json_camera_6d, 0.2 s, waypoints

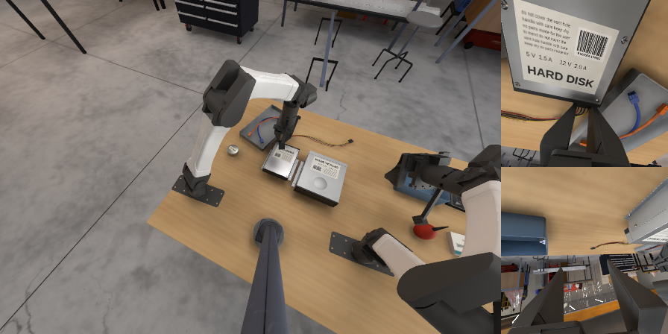R 481 31 562, -1 -31 95, -100 4 0, 75. L 132 -108 748, 4 39 92, -92 -35 19, 20. Camera 628, 0 -49 -87
{"right": {"position": [0.481, 0.031, 0.562], "rotation": [0.033, 0.950, 0.311, -0.999, 0.036, -0.003], "gripper": 0.075}, "left": {"position": [0.132, -0.108, 0.748], "rotation": [-0.395, 0.851, -0.346, -0.918, -0.348, 0.191], "gripper": 0.020}}

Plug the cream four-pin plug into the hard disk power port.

{"right": {"position": [0.481, 0.031, 0.562], "rotation": [0.033, 0.950, 0.311, -0.999, 0.036, -0.003], "gripper": 0.075}, "left": {"position": [0.133, -0.107, 0.747], "rotation": [-0.461, 0.825, -0.327, -0.886, -0.405, 0.226], "gripper": 0.010}}
